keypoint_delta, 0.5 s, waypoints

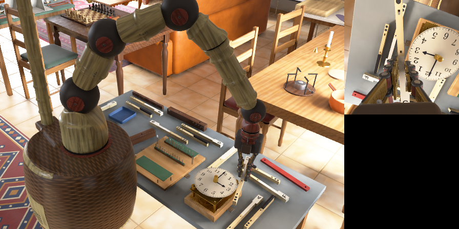R 286 908 1003, 1 100 0, -93 1 38, 12. Base. Camera 1095, 1 54 84, 100 -2 0

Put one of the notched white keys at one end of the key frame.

R430496564487500517507499485 B500500500
